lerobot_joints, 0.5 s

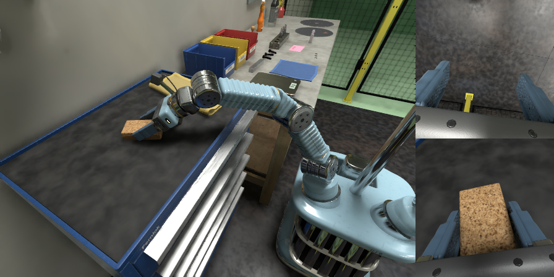R joints 17 16 -24 44 -28 53 -159, 476 -731 983, 41 -74 -53, -87 -48 0, 65. L joints -23 12 2 61 -20 115 18, 424 202 948, 0 0 -100, 0 100 0, 94. Torso joints 245. Camera 781 -333 1346, -65 -38 -66, -49 87 -2
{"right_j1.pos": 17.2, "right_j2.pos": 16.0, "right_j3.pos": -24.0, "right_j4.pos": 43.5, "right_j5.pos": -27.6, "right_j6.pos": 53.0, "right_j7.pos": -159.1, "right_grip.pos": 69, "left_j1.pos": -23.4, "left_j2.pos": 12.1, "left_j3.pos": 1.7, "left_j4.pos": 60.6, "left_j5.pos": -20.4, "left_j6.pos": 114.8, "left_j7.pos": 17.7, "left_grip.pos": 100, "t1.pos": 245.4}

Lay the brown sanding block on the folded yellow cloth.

{"right_j1.pos": 15.0, "right_j2.pos": 14.6, "right_j3.pos": -25.4, "right_j4.pos": 41.1, "right_j5.pos": -31.3, "right_j6.pos": 55.9, "right_j7.pos": -157.2, "right_grip.pos": 50, "left_j1.pos": -23.5, "left_j2.pos": 12.0, "left_j3.pos": 1.7, "left_j4.pos": 60.6, "left_j5.pos": -20.4, "left_j6.pos": 114.8, "left_j7.pos": 17.7, "left_grip.pos": 100, "t1.pos": 245.4}
